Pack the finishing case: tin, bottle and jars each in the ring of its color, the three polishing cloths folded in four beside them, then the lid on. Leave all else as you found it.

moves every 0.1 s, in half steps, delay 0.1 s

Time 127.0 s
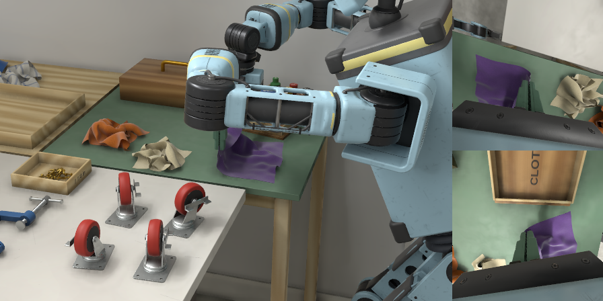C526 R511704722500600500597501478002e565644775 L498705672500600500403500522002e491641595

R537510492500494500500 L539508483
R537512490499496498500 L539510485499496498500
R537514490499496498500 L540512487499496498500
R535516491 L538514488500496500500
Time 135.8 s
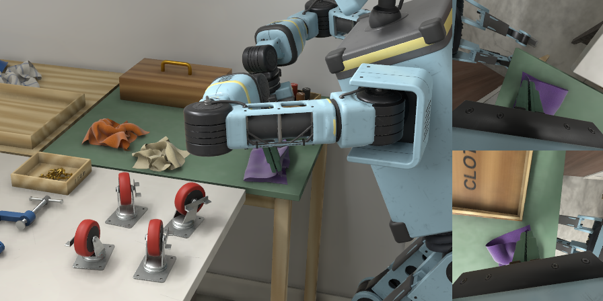C526 R538714716529596498595471493002e568651777 L532714661530595497405530507002e491652590

R494516500501500518500e510496508 L492514500503500520500e499486511
R492514500501500520500 L492514500503500520500
R490512501503500520500 L494514500501500518500
R492514500503500518500 L492512502501500518500
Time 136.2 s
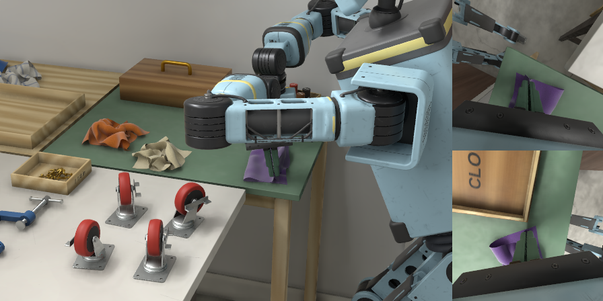C526 R537717716515599499599485492002e571650779 L530717661516599499402516508002e491650592

R492514500501500518500 L492512502501500518500
R494510502500500515500 L494510502502500516500
R496508501501500510500 L496506499501500510500
L498504499500500506500
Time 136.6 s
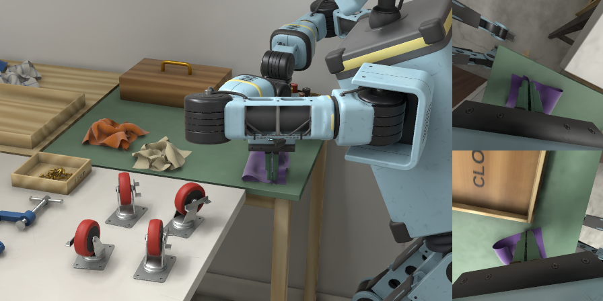C526 R535720716502600500600498492002e573652781 L529720661502600500400502508002e491649595

L500502500
hold
hold
R502500499500500500514 L502500499499500498514
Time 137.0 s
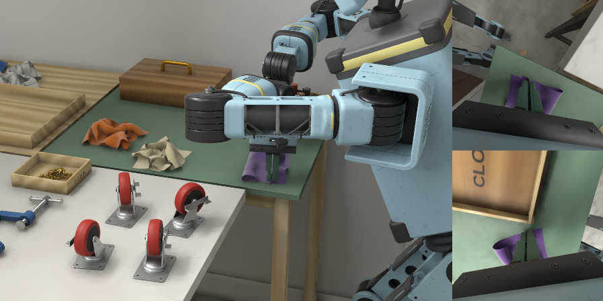C526 R535721716500600500600500492002e573652781 L528720661499600499400499508002e491649596

R506500500500500500511 L506500500499500498512
R506500500 L508500500500500500500
R506500500500500500506 L508500500501500502506
R506502498 L508502498
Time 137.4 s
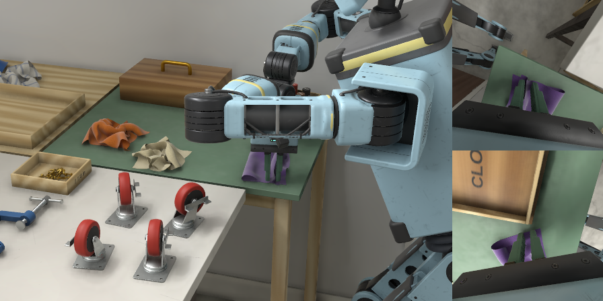C526 R536721716500600500600500492013e574652781 L529720661500600499400500508014e491649596

R506502498500500500507 L508502498500500500515
R506500498 L508500500
R508500500500500500507 L508500500500500500522
R508500500 L508500500
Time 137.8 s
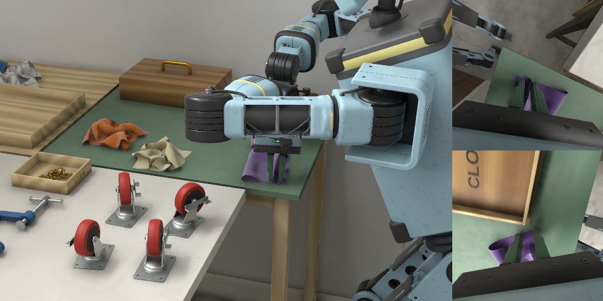C526 R537721716500600500600500492024e574652781 L531720661500600499400500508014e491650597

R506500500 L506500500
hold
hold
L500500500
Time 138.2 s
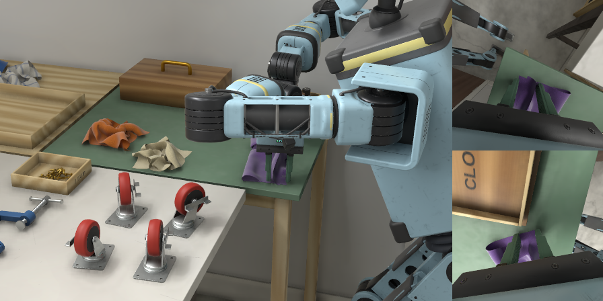C526 R538721716500600500600500492031e575652782 L532720661500600499400500508036e491650598

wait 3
R498478499 L498478501
R494452500500500500511 L494452500500500500510
R489428499 L488428503
R484416496500500500531e492450494 L485414506499500498520e503442489
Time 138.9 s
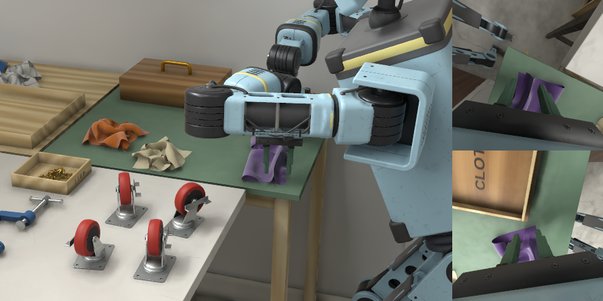C526 R537714716500600500600500492037e575650782 L531713661499600499400500507046e491647597

R479408493 L482408509
R479410491500500500514 L480412512500500500510
R483430492 L484430509
R488454495 L489452507
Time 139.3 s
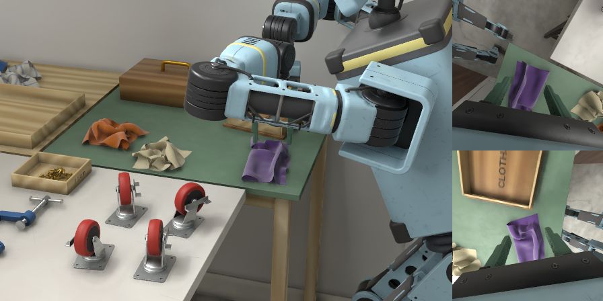C526 R533694714500600500600500492070e573639780 L527694663500600500400500508070e492635595

R495476497 L495476504
hold
L500500500
hold
R498502501500500500497 L500502500500500500503
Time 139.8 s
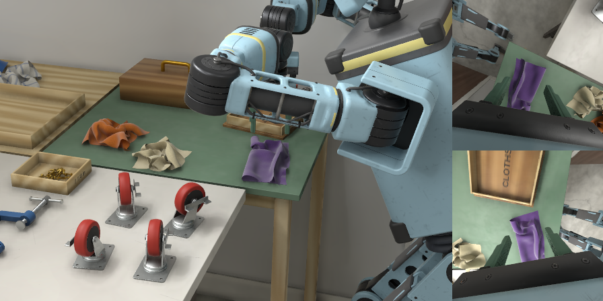C526 R532690713500600500600500492070e572636779 L527689664500600499400500508070e493632594

R494510500500498500500 L499512502
R487522499500494500492 L495524505500500500494
R481534499500492500500 L494536508
R475540499500492500494e485516490 L492544510500500500492
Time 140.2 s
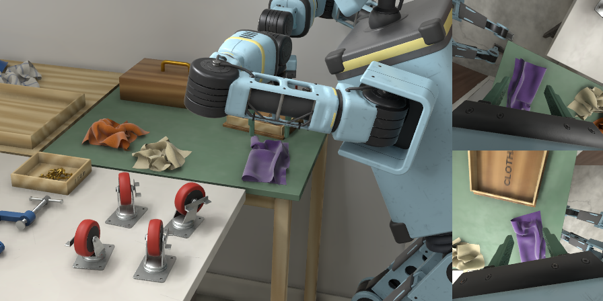C526 R530693713500600500600500495060e571637779 L526693665500600499400500508066e492633595

R474542497500492500500 L491548511
R474542497500492500494 L491548511500500500497
R475544499500490500500 L492548510e499520513
R475544499501490502495 L492548510e499520511
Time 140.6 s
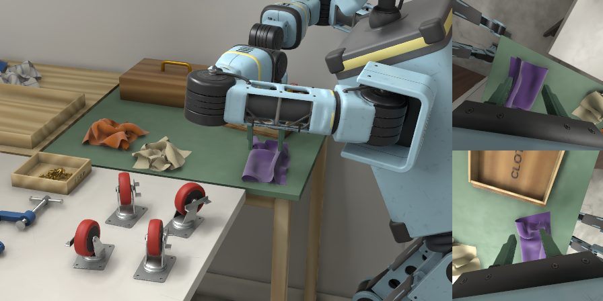C526 R524702713501600500600499502048e568642777 L524704667500600499400500508061e492639597

R477544498501492502500 L492548510
R481544499500494500500 L494548508
R487546499500496500500 L497548503
R496546499 L498548501500500500503
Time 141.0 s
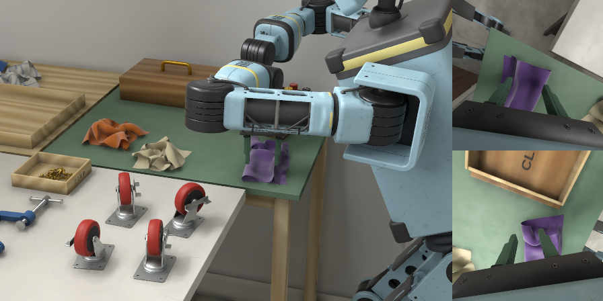C526 R520712713500600500600500507043e565647774 L523714669500600499400500508061e491645599

R500538500 L500538500
R500526500 L500524500502500501494
L500514500
R499502498 L500504500500500500500
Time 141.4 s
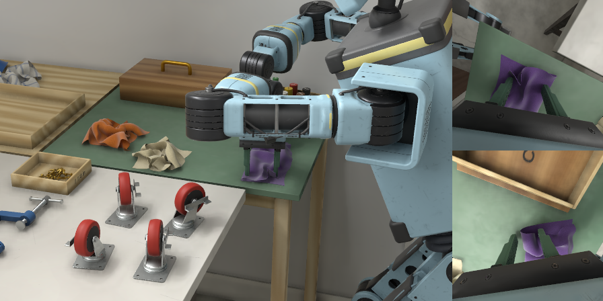C526 R520720713500600501600500508043e564652774 L523721669500600500400500508058e491650600

R500500500
hold
hold
L499504498500500500505
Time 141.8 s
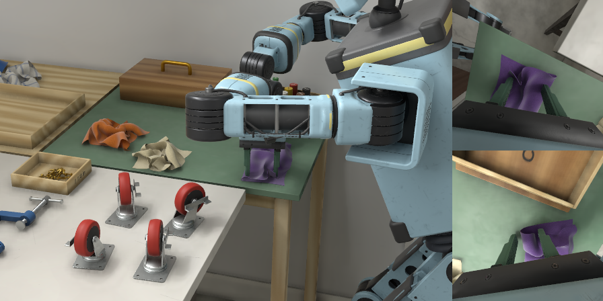C526 R520720713500600501600500508043e564652774 L523721669500600500400500508058e491650600

hold
L500504500500500500496
hold
R500500500500500500491
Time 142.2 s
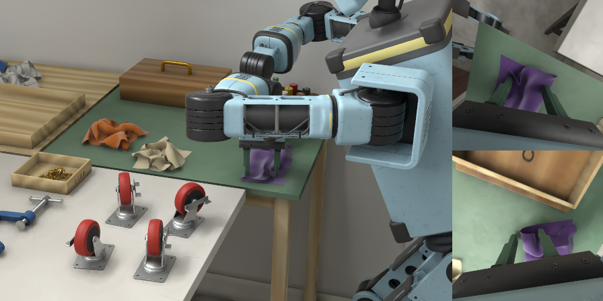C526 R520720713500600501600500508043e564652774 L523721669501600500400501508059e491650600

hold
hold
hold
R500500500500500500492
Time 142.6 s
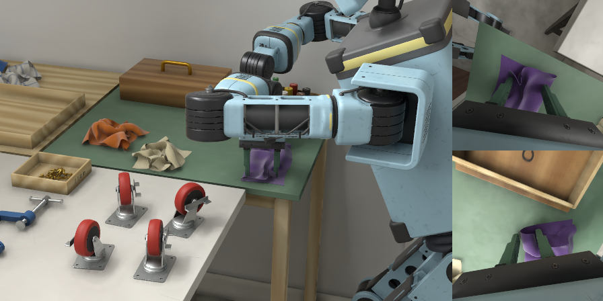C526 R520720713500600501600500508034e564652774 L523721669501600500400501508059e491650600

L500504500498500501504
R498500501500500500490
hold
L499502498501500502496
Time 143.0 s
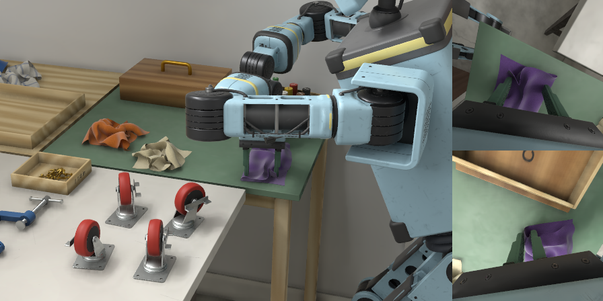C526 R519720713500600501600500508016e564652774 L523721669500600499400500508063e491650600

hold
R500500500500500500492
R500500500500500500492
R500500500500500500504
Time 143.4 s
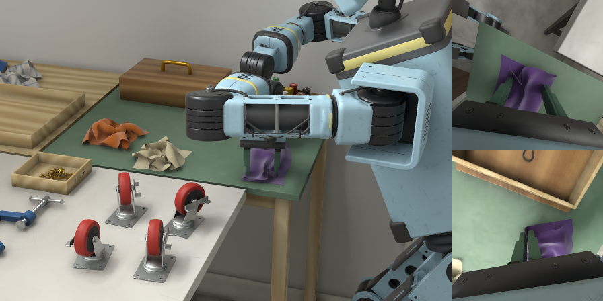C526 R520720713500600501600500508005e564652774 L523721669500600500400500508059e491650600

hold
R500500500500500500495 L500504500500500500504
hold
hold
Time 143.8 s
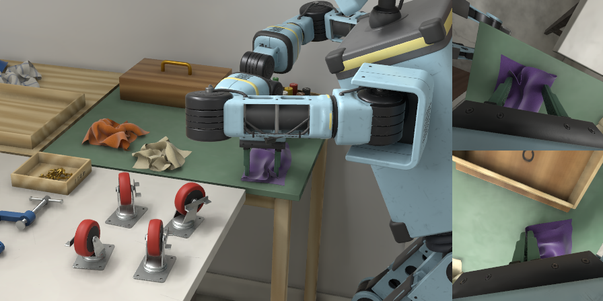C526 R520720713500600501600500508002e564652774 L523721669500600500400500508063e491650600

L499504498500500500496
hold
hold
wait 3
L499504498498500501504
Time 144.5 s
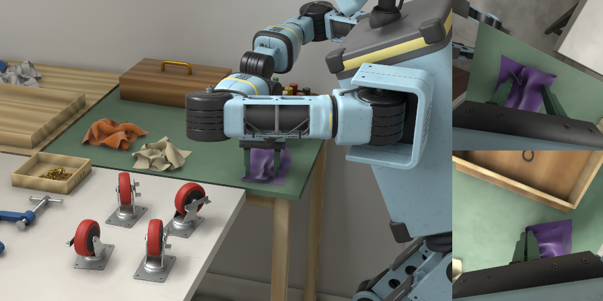C526 R520720713500600501600500508002e564652774 L523721669500600500400500508059e491650600

hold
hold
L500504500501500502496
hold
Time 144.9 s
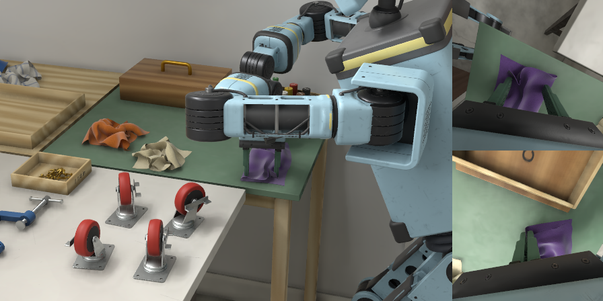C526 R520720713500600501600500508002e564652774 L523721669500600500400500508063e491650600

hold
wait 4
L499504498500500500504
hold
hold
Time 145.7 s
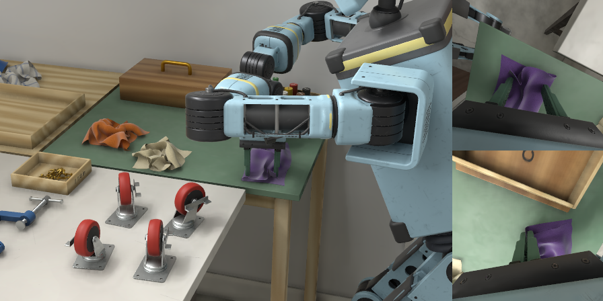C526 R520720713500600501600500508002e564652774 L523721669500600500400500508062e491650600

L500504500498500501496
hold
hold
hold
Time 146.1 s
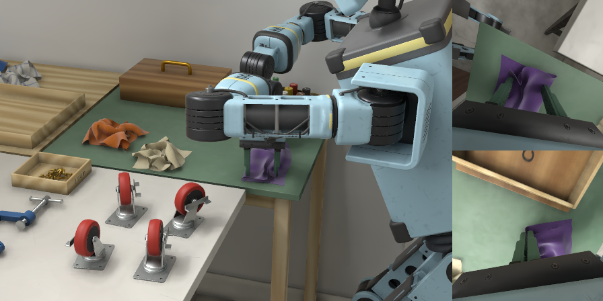C526 R520720713500600501600500508002e564652774 L523721669500600499400501508059e491650600

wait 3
L499504498501498502504
hold
L499504498500500500500
L500504500500500500496
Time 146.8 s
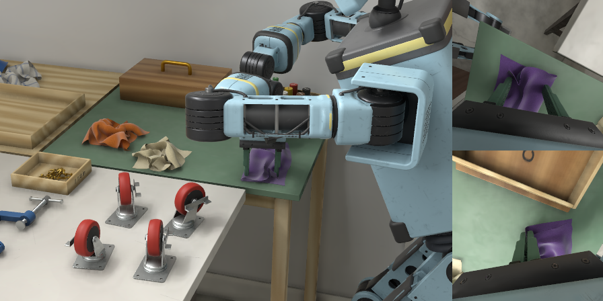C526 R520720713500600501600500508002e564652774 L523721669500600500400500507063e491650600

hold
hold
hold
hold
hold
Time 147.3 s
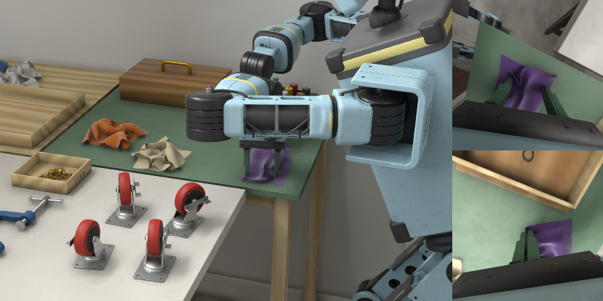C526 R520720713500600501600500508002e564652774 L523721669500600500400500507059e491650600

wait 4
L499504498498500501504
hold
hold
L500504500500500500496
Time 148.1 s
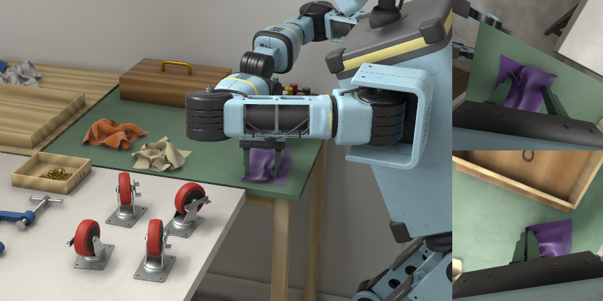C526 R520720713500600501600500508002e564652774 L523721669500600499400500507063e491650600

hold
hold
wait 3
L499504498501500502504
hold
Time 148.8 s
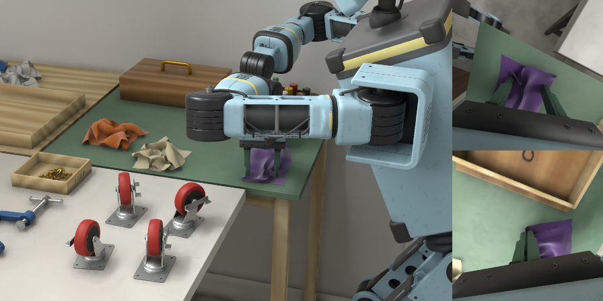C526 R520720713500600501600500508002e564652774 L523721669500600499400501507059e491650600

hold
L500504500500500500496
hold
hold
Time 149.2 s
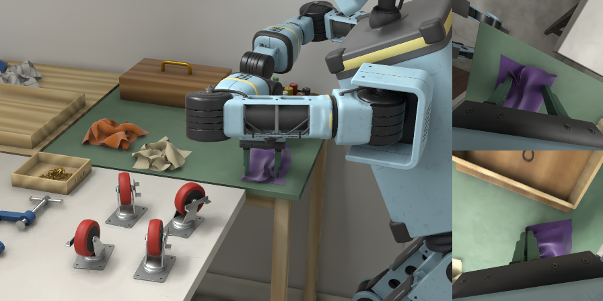C526 R520720713500600501600500508002e564652774 L523721669500600500400500507059e491650600

R499500502500502500500
R500500506500504500500e503494503
R499498513500506500500e506492507
R500498515500508500500e508496508 L499504498498500501504
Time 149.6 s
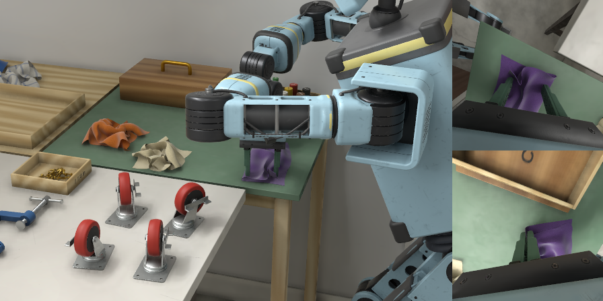C526 R520720713500600501600500506002e564652774 L523721669500600500400500507059e491651600

R502498514500510500500e511498509
R500498515500510500500 L500504500500500500496
R500500515500510500500
R502500514500508500500
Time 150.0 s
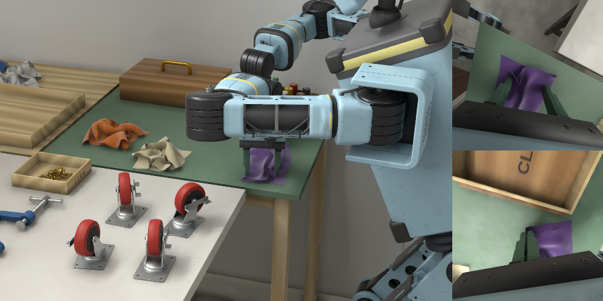C526 R520719716500600501600500499002e566651776 L523721669500600499400501507059e491650600

R501498510500506500500
R500498506500504500500
R499500504
R499500502500502500500 L498504499501500502504
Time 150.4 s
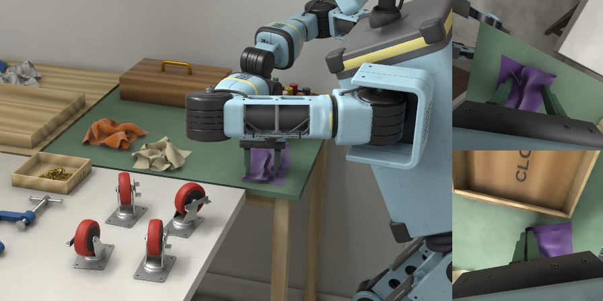C526 R520719719500600501600500494002e568651777 L523721669500600500400501507059e491650600

hold
L500504500
L502504499498500501496
hold
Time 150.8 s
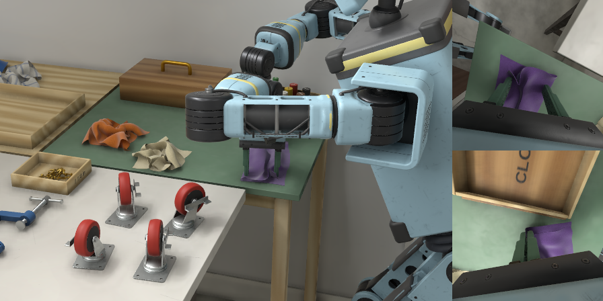C526 R520719719500600501600500494002e568651777 L522721669500600500400500507063e491650600

hold
hold
hold
R496502499500500500506
R492502500500500500517
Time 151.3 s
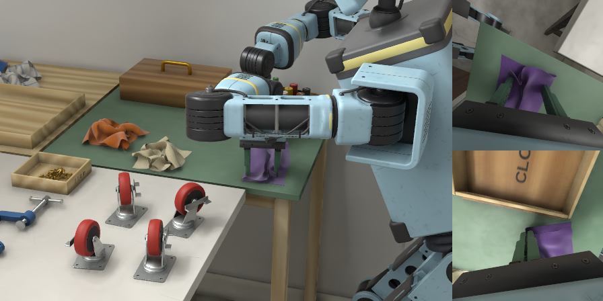C526 R520719719500600501600500494002e568651777 L523721669500600499400500507059e491650600

R488504501 L498504499500500500504
R486504502500500500504
R485504500
R484504500 L500504500501500502496
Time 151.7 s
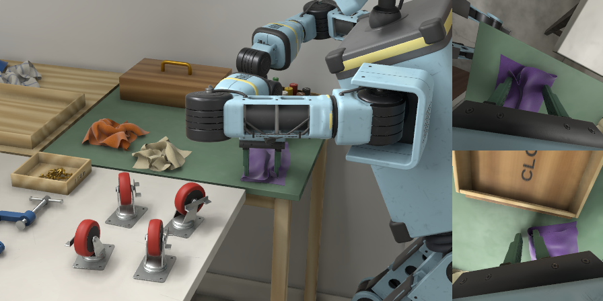C526 R517720719500600501600500494023e567652776 L522721669500600499400500507063e491650600

R484504502
R484504502500500500503
R484504500
R485504500
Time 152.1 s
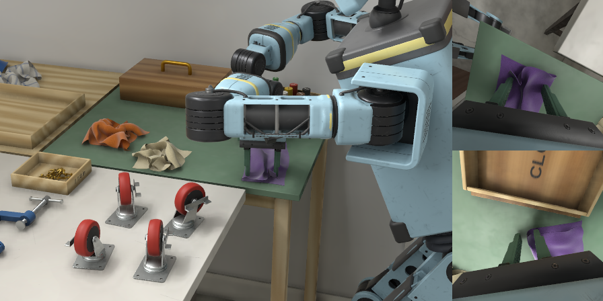C526 R514721719500600501600500494026e565652775 L523721669500600500400500508059e491650600

R488502501
R492502500 L499504498500500500504
hold
R498500501
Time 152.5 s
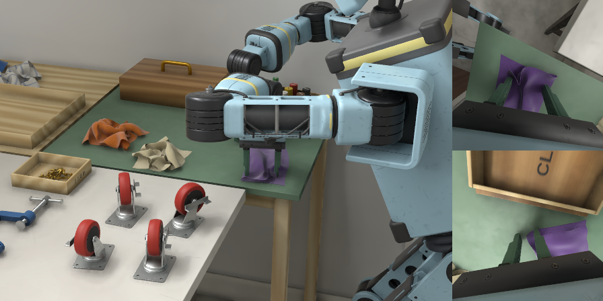C526 R511721719500600501600500494026e564653773 L523721669500600500400500507063e491651600

L500504500498500501496
hold
hold
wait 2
R500480500500500500504 L500488500
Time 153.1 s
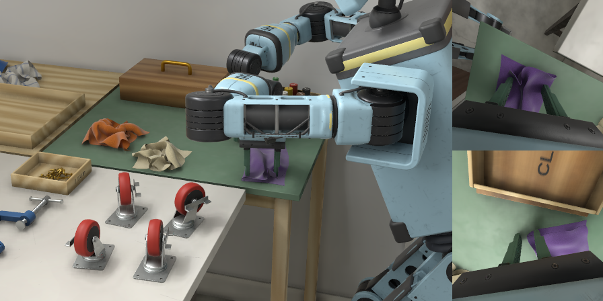C526 R511721719500600501600500494026e564653773 L523721669500600499400500508059e491651600

R506456498500500500517 L499472498501500502497e499476498
R522438490e509462510 L505456495
R544432480500500500519e514460513 L512446491500500500494
R555430475500502500500e516462512 L519442487500500500496
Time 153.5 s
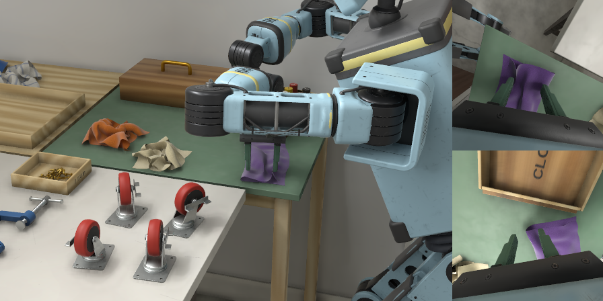C526 R513713718500600500600500494043e565648775 L523716668500600500400500507056e491646599

R555438475499502498513e513468509 L522446484
R547454481e510474506 L519460485
R532468487 L512474491
R517484493 L505488496
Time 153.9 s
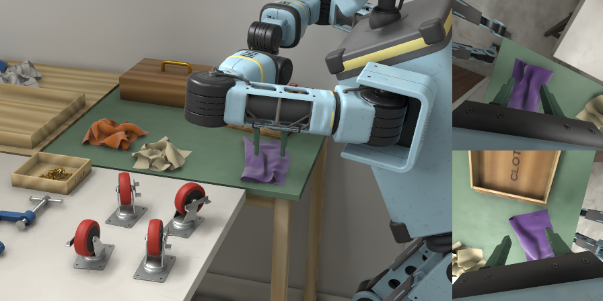C526 R525699713499600500600501493070e568641777 L527704665499600500400499507052e491640597

hold
R499500498 L500500500500502500503
hold
R500500500 L500500500500500500495
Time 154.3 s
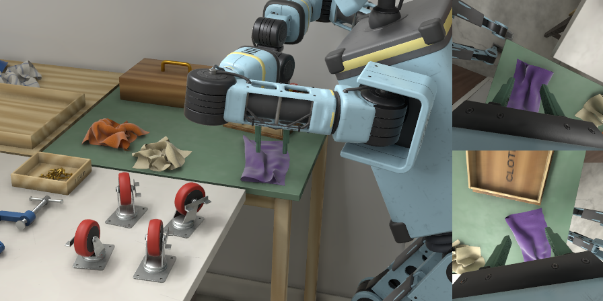C526 R527697712500600500600500493070e568639777 L528703665500600500400500508055e492639597

hold
hold
hold
R499500496500510500500 L495496497
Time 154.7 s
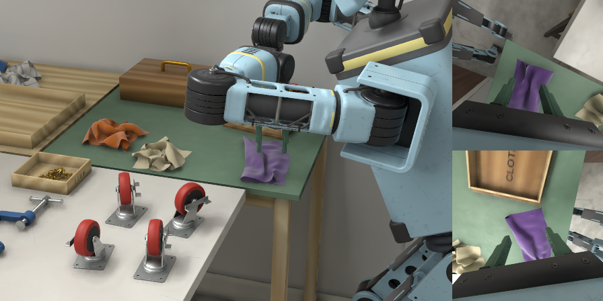C526 R527697712500600500600500493070e568640777 L528703665500600500400500508050e492639597

R499502490500518500504 L488490493502502499500
R498502486500526500500 L483486490
R498504484500532500500 L478484487502502499500
R498504484500534500500 L475482486502504499500
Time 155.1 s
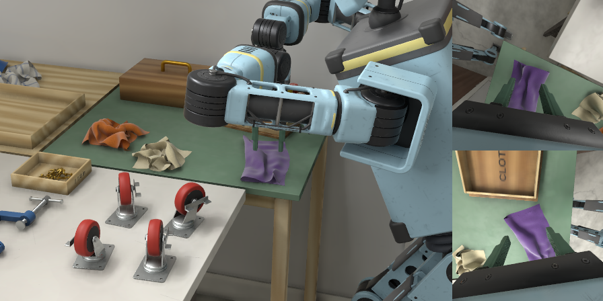C526 R526697710500600500597500477074e567640776 L525700663500600501400500509050e492638594

R498504484500534500500 L477480485502504499500
R496504485500534500500 L478480487504504499500
R496504485500534500500 L476482488504504499500
R497504482500534500500 L476482488
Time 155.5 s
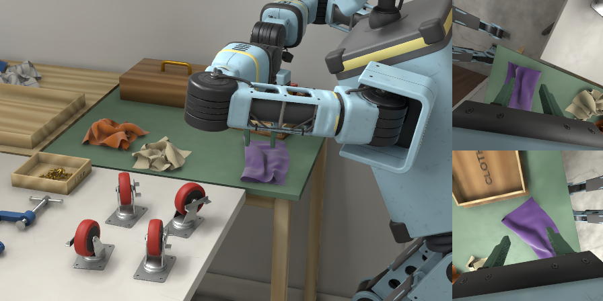C526 R526698707500600500588500452074e564640773 L520696660501600503401500512050e492637587

R497504482500534500500e489494489 L478482487502502501500
R498504484500534500500e488494487 L478482487502504501500
R498504484500534500500e488496487 L477480485502504499500
R498506484500534500500 L475480486504504499500
